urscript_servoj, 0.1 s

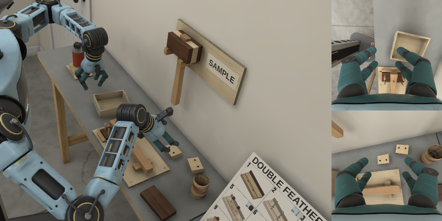R joints 41 37 -45 117 -145 78 -41, 549 -99 161, 63 25 -74, 18 -97 -18, 76, tips 19 -46 131, 19 46 131, -19 46 131, -19 -46 131. L joints 87 65 -86 132 -91 104 84, 342 249 161, -8 19 -98, 96 29 -2, 42, tips 19 29 131, 19 -29 131, -19 -29 131, -19 29 131. Torso joints 738. Base. Camera 225 -864 954, 29 72 -63, 95 -29 11
servoj([0.7181, 0.6399, -0.7890, 2.0415, -2.5374, 1.3636, -0.7171]) # right
rq_move(82) # right
set_thumb([0.019, -0.046, 0.131]) # right
set_index([0.019, 0.046, 0.131]) # right
set_middle([-0.019, 0.046, 0.131]) # right
set_ring([-0.019, -0.046, 0.131]) # right
servoj([1.5114, 1.1424, -1.5030, 2.3067, -1.5881, 1.8078, 1.4588]) # left
rq_move(160) # left
set_thumb([0.019, 0.029, 0.131]) # left
set_index([0.019, -0.029, 0.131]) # left
set_middle([-0.019, -0.029, 0.131]) # left
set_ring([-0.019, 0.029, 0.131]) # left
set_torso([0.738])
set_base([0.000, 0.000, 0.0000])

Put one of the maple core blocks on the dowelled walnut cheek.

servoj([0.7956, 0.4634, -0.9579, 1.8066, -2.7069, 1.3207, -0.7807]) # right
rq_move(81) # right
set_thumb([0.019, -0.047, 0.131]) # right
servoj([1.5109, 1.1430, -1.5030, 2.3068, -1.5876, 1.8069, 1.4588]) # left
set_base([0.000, 0.000, -0.0002])
